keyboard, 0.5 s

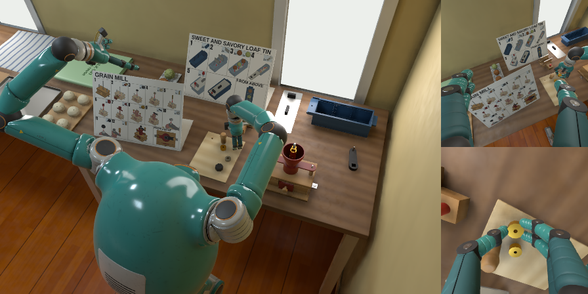R 12 1299 1081, 0 100 -1, 15 -1 -99, 17, tips 0 -17 145, 12 16 146, -12 17 146. L -378 826 1094, 46 61 64, 71 18 -68, 126, tips 0 75 145, 12 -74 147, -12 -74 147. Base. Camera 1338, -3 77 63, 100 4 0

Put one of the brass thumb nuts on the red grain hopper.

R> d1 r26 x15 middle 0 -1 0
